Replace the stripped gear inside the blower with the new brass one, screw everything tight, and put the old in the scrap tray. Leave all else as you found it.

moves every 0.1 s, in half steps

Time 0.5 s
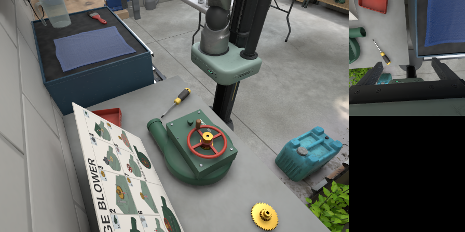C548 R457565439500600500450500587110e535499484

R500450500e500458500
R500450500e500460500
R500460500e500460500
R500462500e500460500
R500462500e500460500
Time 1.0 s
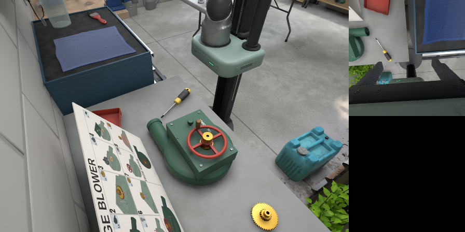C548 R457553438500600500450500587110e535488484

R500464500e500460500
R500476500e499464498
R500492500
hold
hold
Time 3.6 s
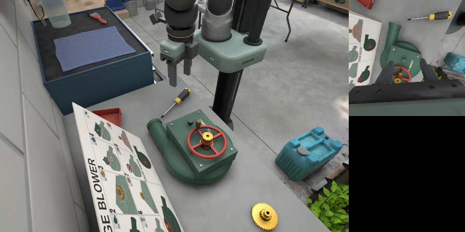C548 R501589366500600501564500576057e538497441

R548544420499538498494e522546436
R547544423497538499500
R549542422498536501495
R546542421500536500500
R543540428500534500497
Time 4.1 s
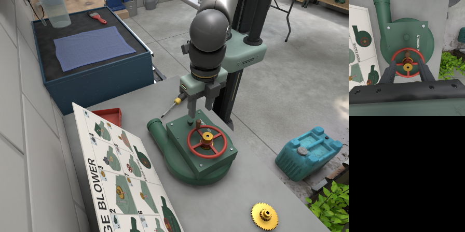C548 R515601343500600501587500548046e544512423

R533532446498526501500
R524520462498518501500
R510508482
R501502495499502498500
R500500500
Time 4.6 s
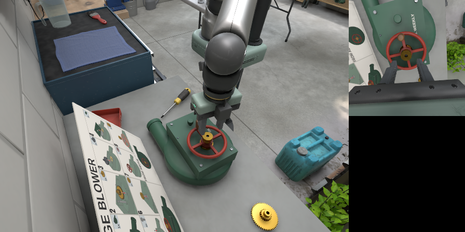C548 R520606334500600500594500535043e547520416

hold
R500502500
R496510505498500501500
R495524508
R497534507
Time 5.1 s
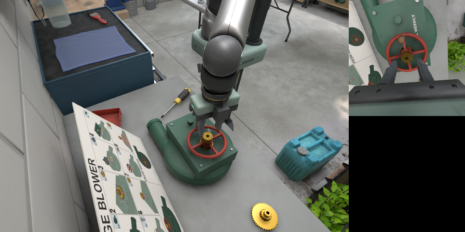C548 R520609335500600499594500535043e547520417

R498542501
R499538498500502500500
R500530500
R501520502
R500512500
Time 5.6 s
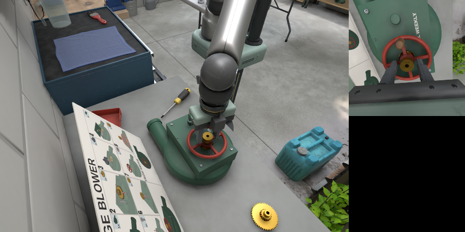C548 R519618336500600500594500534043e546523414

hold
hold
R500500500500500500460
R500500500500500500460
R500500500500500500465
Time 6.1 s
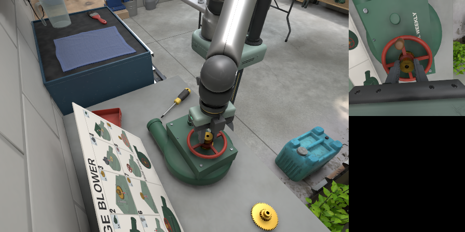C548 R520619335500600500594500534028e546524414

hold
hold
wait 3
R500500500500454500500
R500498500500406500500
R500500500500392500500
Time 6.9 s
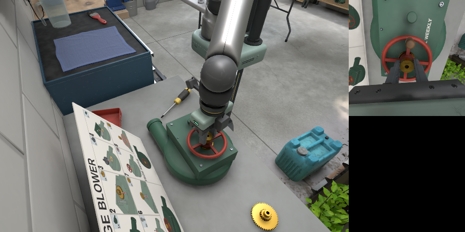C548 R520619335500600500570500572028e544523415

R500500500500392500500
R500500500500392500500
R500500500500392500500
R500500500500392500500
R500500500500392500500
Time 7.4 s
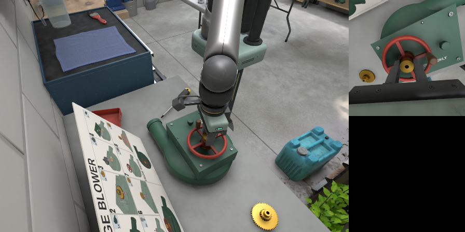C548 R520619335500600500473500596028e536522416

R500500500500394500500
R500498500500394500500
R500498500500392500500
R500498500500392500500
R500500500500394500500
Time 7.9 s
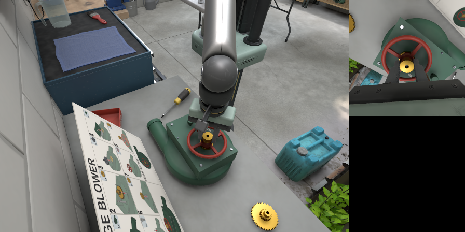C548 R519618335500600500403500525028e528522417

R500500500500394500500
R500500500500392500500
R500500500500392500500
R500500500500392500500
R500498500500394500500
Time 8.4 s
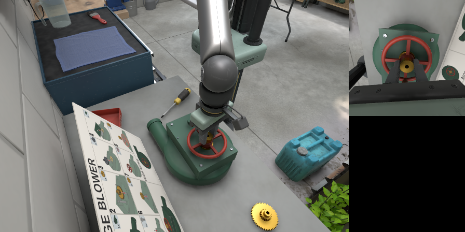C548 R519618335500600500429500429028e520524419

R500498500500394500500
R500498500500392500500
R500498500500392500500
R500498500500392500500
R500498500500392500500
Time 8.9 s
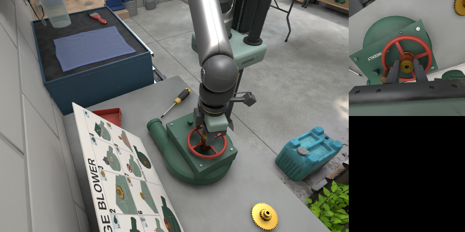C548 R519618335500600500526500403028e513527420

R500498500500394500500
R500498500500394500500
R500498500500400500500
R500498500500438500500
hold
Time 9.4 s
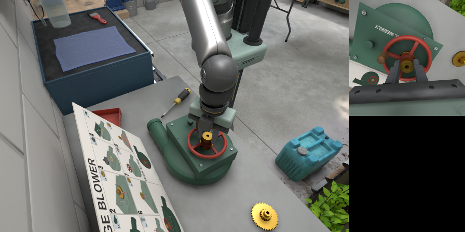C548 R519618335500600500587500450028e507530420

hold
hold
R500500500500500500510
R500500500500500500509
hold
hold
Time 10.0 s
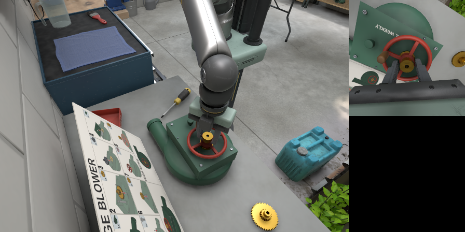C548 R519618335500600500587500450037e507530420

R501500502500526500500
R501500502500572500500
R500500500500602500500
R500500500500610500500
R498500501502610499500
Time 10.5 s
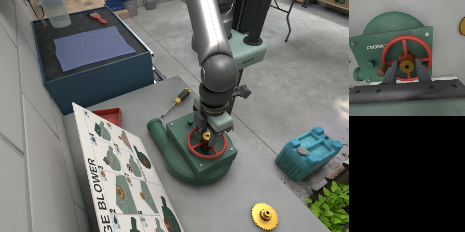C548 R519618336500600500535500406037e512527420

R500498500500610500500
R502500499500610500500
R500500500500610500500
R499500498500610500500
R500500500500610500500
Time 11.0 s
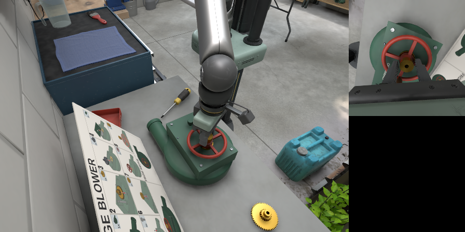C548 R519618335500600500435500424037e519524419

R500500500502612499500
R500500500502612499500
R500500500500610500500
R500498500500610500500
R500500500500610500500
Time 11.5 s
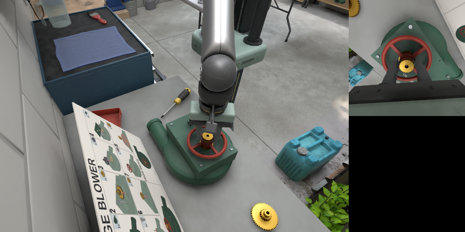C548 R519618336501600500402501521037e527522418

R500502500500610500500
R501500502500610500500
R500498500500610500500
R500500500500612500500
R500500500502612499500
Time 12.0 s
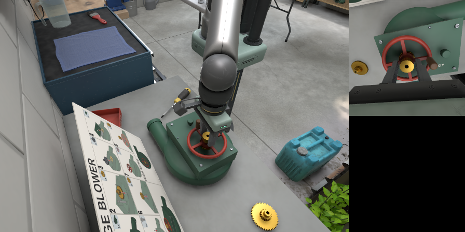C548 R519618336500600499472501596037e536521416

R500500500502610499500
R500500500500610500500
R500500500501610502500
R500500500500610500500
R500502500500610500500
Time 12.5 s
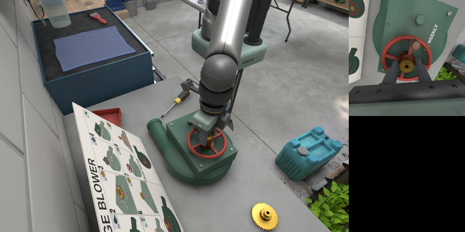C548 R519618335500600500571500570037e544523415

R500500500500610500500
R500500500500586500462
R500500500501540502500
hold
hold
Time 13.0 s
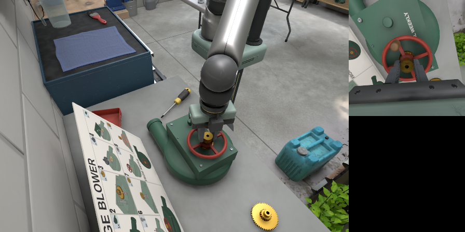C548 R519618336500600500599500517029e548524414

R500500500498474501500
R500500500500428500500
R500500500500398500500
R500500500500390500500
R500500500500390500500
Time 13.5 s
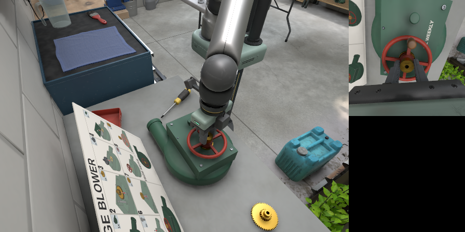C548 R519618336500600500565500576029e543523415

R500500500500390500500
R500500500500388500500
R500500500500388500500
R500500500500390500500
R500500500500390500500
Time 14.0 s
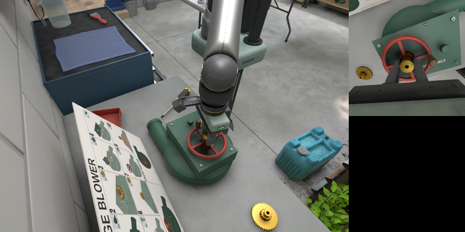C548 R519618335500600500465500594029e535522416

R500500500500390500500
R501500502500388500500
R501500502500388500500
R501500502500390500500
R501500502502390499500
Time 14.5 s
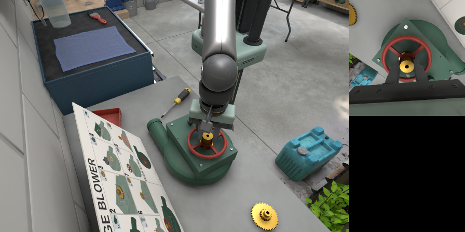C548 R519618335500600500401500513029e527522418

R501500502502390499500
R501500502500390500500
R499500503500388500500
R498500501500388500500
R498500501500390500500
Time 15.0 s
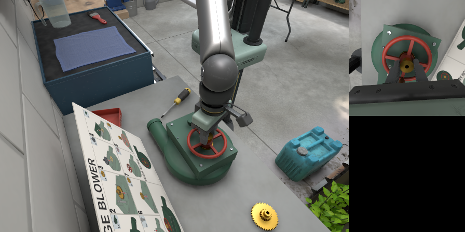C548 R520618335500600500441500419029e519524419

R498500501500390500500
R498500501500390500500
R498500501500390500500
R498500501500390500500
R498500501500388500500
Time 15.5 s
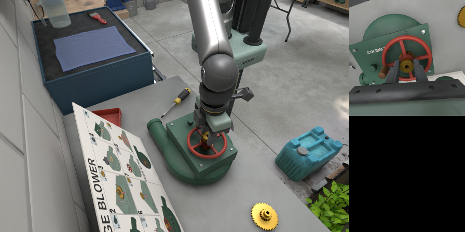C548 R520618336500600500543500410029e511528420

R500500500500388500500
R500500500500416500500
R500500500500460500500
hold
hold
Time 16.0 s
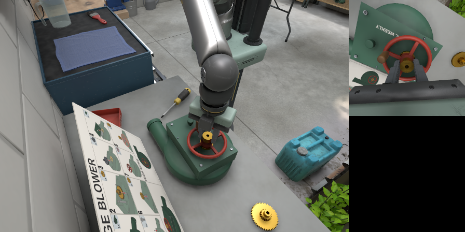C548 R520618336500600500587500451029e507530420

R500500500500502500510
R500500500500500500509
R500500500500500500500
hold
R500500500500508500500
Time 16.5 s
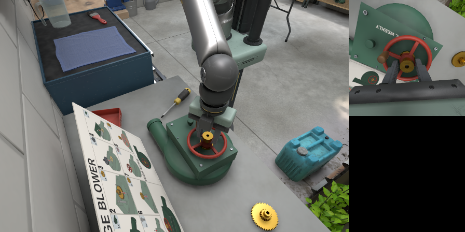C548 R519618336500600500587500450038e507530420

R500500500500548500500
R500500500500590500500
R500500500500608500500
R500500500500610500500
R500500500500610500500
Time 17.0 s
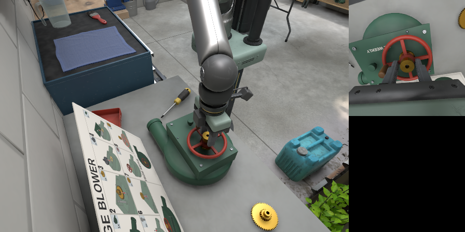C548 R519618336500600500525500403038e513527420

R500500500500610500500
R502500499500612500500e521492497
R500500500500612500500
R498500501502610499500
R502500499502610499500
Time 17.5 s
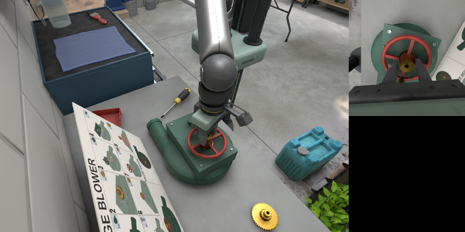C548 R519618336500600500427500432038e519524419

R502500499500610500500
R500498500500610500500
R498498501500612500500
R500502500500610500500
R502502499500610500500
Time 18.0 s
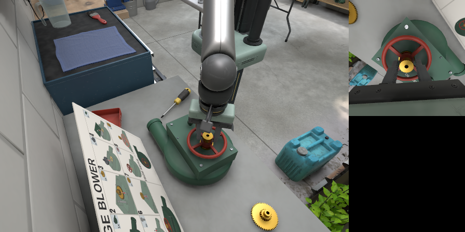C548 R519618335501600500405501531038e527522418

R500500500500610500500
R500498500500610500500
R500500500502610499500
R500500500502612499500
R500500500500612500500
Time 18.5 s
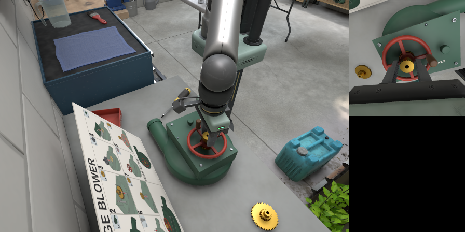C548 R519618335501600500483500599038e536522416

R500500500500610500500
R500500500500610500500
R500500500501610502500
R501500502501610502500
R500502500500610500500
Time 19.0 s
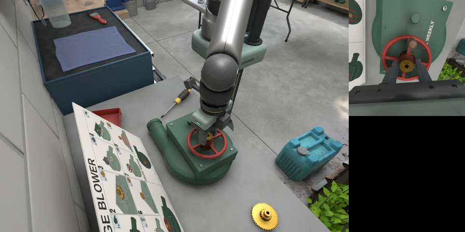C548 R520618336500600500578500562038e544523415

R498502501500602500462
R500500500500564500500
hold
hold
R499500498500492500500
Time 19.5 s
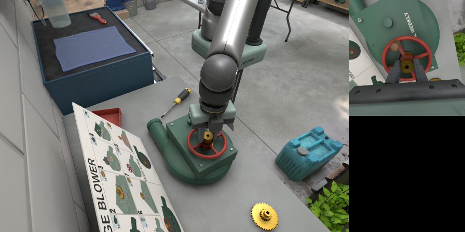C548 R519618336500600500598500517028e548524414

R500500500500452500500
R500498500498410501500
R500498500500392500500
R500498500500388500500
R500498500500390500500
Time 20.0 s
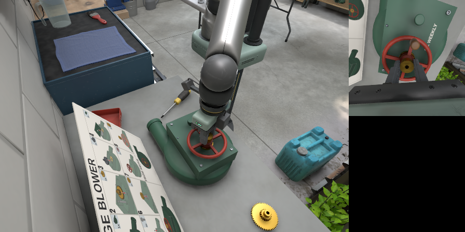C548 R519618336500600500557500582028e542522415

R500498500500390500500
R500498500499388498500
R500500500499388498500
R500500500500390500500
R501500502500390500500
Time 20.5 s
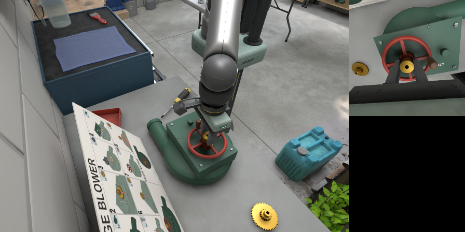C548 R519618335500600500454500589028e533522417

R501500502500390500500
R501498502500390500500
R501498502500390500500
R501498502500388500500
R501498502500388500500
